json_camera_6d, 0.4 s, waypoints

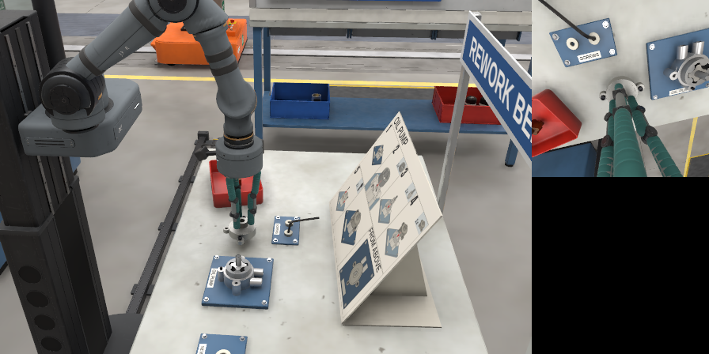R -55 96 1248, 1 86 52, 43 46 -78, 25. Camera 794, -1 -85 -52
{"arm": {"position": [-0.055, 0.096, 1.248], "rotation": [0.905, -0.229, 0.359, 0.426, 0.464, -0.777], "gripper": 0.025}}

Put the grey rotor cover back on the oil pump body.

{"arm": {"position": [-0.056, 0.078, 1.158], "rotation": [0.905, -0.228, 0.358, 0.425, 0.465, -0.777], "gripper": 0.012}}
